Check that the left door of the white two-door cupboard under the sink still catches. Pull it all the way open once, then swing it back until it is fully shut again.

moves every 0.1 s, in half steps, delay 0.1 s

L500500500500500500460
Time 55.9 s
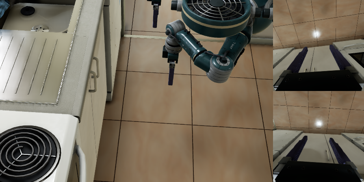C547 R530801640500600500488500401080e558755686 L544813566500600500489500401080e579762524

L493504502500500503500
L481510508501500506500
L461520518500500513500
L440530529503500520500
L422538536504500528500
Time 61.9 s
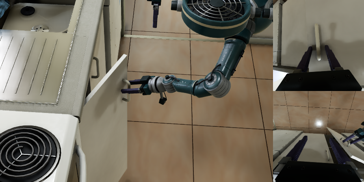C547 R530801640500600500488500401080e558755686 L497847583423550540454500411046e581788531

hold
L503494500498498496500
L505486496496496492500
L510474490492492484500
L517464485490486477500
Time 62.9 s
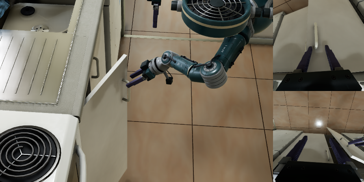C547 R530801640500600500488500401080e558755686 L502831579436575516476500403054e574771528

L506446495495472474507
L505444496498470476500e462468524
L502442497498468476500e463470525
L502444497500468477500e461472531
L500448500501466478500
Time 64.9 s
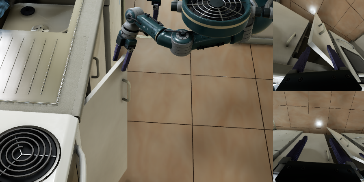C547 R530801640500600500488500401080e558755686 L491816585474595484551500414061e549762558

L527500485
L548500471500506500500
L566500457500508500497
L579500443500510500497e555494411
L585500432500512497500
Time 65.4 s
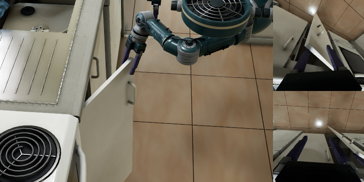C547 R530801640500600500488500401080e558755686 L504816576471595486546501411055e557763543

L583500425500512497497
L579502420500512497500
L572502416501512498497
L567500413498514499500
L562500406498514499497
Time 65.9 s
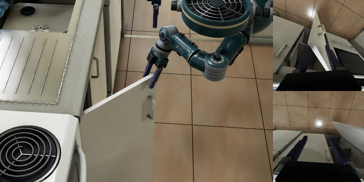C547 R530801640500600500488500401080e558755686 L524816555470595489536500407049e582761523

L555500406498512499500
L548500401497510498497
L542500399495512496500
L539500394492514497497e576494496
L533500392487516497500e560500501
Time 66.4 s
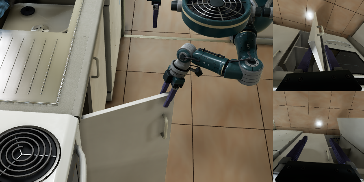C547 R530801640500600500488500401080e558755686 L536816529471595490524497403040e607758518

L524500390481518498497
L515500388478520499500
L508500388477520500497
L502500386478520503500
L495498388479520504497
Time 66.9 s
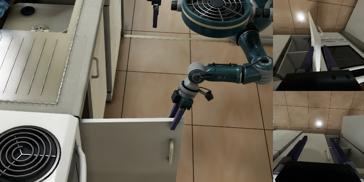C547 R530801640500600500488500401080e558755686 L540816500468592479508481402034e614758519

L491498397484518505500
L486498416486516505497
L484500432491512505500
L485500448495510504497
L487500457496508502500
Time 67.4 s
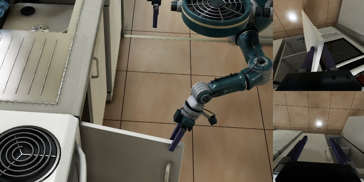C547 R530801640500600500488500401080e558755686 L537816479461589476495472404030e610758518

L488500466496504502500
L488500470496502502500
L489500474498502503500
L490500480498502503500
L490500477
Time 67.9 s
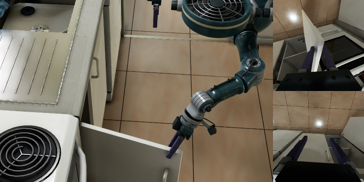C547 R530801641500600500488500401080e558755686 L536816474460589480488473404029e605759518

hold
hold
hold
hold
hold
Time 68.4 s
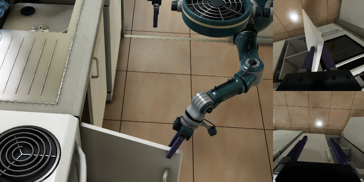C547 R531801641500600500488500401080e558755686 L536816474459589481487474404029e604759518

hold
hold
hold
hold
hold
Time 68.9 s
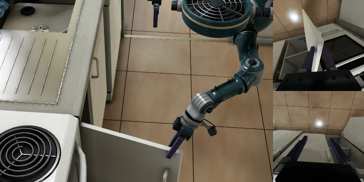C547 R531801641500600500488500401080e558755686 L536816474459589481487474404029e604759518

hold
hold
hold
hold
hold
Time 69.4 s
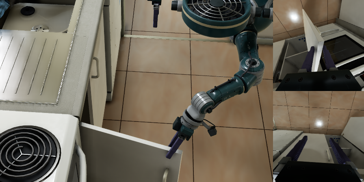C547 R531801641500600500488500401080e558755686 L536816474459589481487474404029e604759518

hold
hold
hold
hold
hold
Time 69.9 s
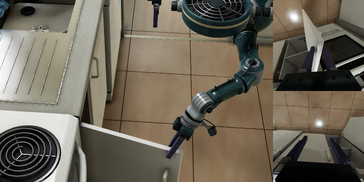C547 R531801641500600500488500401080e558755686 L536816474459589481487474404029e604759518

hold
hold
hold
hold
L494500488492490501500
